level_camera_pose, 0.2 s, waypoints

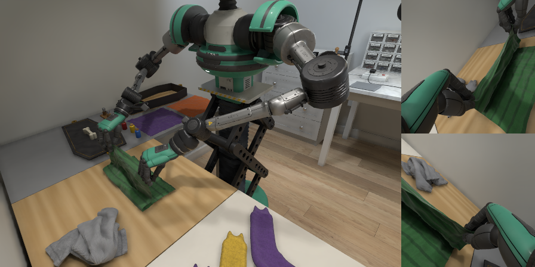R -366 472 734, -16 96 -24, -54 -29 -79, 0, tips 12 42 125, 20 50 125, 4 51 126, -13 47 121, -28 49 110. L -176 466 553, -28 96 -4, 94 29 16, 0, tips 14 -39 126, 20 -51 126, 4 -52 126, -13 -47 122, -28 -49 109. Base. Camera 1330, -2 50 87, 100 5 0
R408618433484596476446471421000t500500500i500500500m500500500r500500500l500500500 L456616388472596496594529516000t500500500i500500500m500500500r500500500l500500500 B500500500

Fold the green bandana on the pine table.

R413624438484596478446473421000t505520492i499489496m501493497l500501500 L461623393471596496594529516000t503479492i500512496m501506497r500499500l500499500
